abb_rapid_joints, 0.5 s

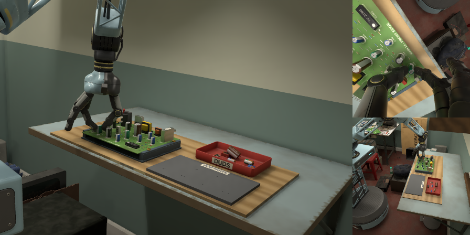R joints -9 49 37 93 -33 50 -87, 651 409 872, -4 2 -100, -83 56 4, 10, tips 0 -18 175, 30 95 176, 0 15 178, -30 95 176. Torso joints 478. Base. Camera -1 -534 1213, 71 66 -26, 69 -72 8
MoveAbsJ [-9.1,49.4,36.9,92.9,-33.3,50.3,-87.3], vmax, fine, tool0;
g_MoveTo 10.1;
Set_thumb [0.0,-18.2,175.3];
Set_index [30.3,95.4,176.0];
Set_middle [0.0,15.2,177.7];
Set_ring [-30.3,95.0,175.9];
Set_torso [477.6];
Set_base [0.0,0.0,0.0];

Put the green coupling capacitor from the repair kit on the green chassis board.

MoveAbsJ [-9.3,50.0,36.6,92.8,-33.6,49.9,-87.1], vmax, fine, tool0;
g_MoveTo 0.0;
Set_thumb [0.0,-1.8,167.8];
Set_index [30.3,95.2,176.0];
Set_middle [0.0,-10.3,165.7];
Set_ring [-30.3,96.5,175.4];
Set_base [0.1,0.0,0.0];
